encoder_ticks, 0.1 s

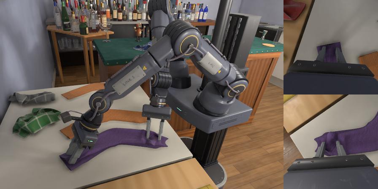R joints -45 57 2 100 -50 14 35, 395 200 799, 26 39 -88, 83 -56 0, 36. L joints -10 58 -13 72 -35 22 35, 705 185 799, 53 5 -84, 10 -99 0, 33. Torso joints 444. Base. Camera 685 681 1301, -37 -79 -49, -91 40 4
1533,2699,2074,3190,1483,2203,2448,36,1935,2706,1902,2873,1652,2300,2451,33,444,0,0,2048

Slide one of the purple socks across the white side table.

1525,2702,2072,3189,1485,2203,2453,44,1940,2707,1909,2867,1654,2310,2444,40,443,0,0,2048
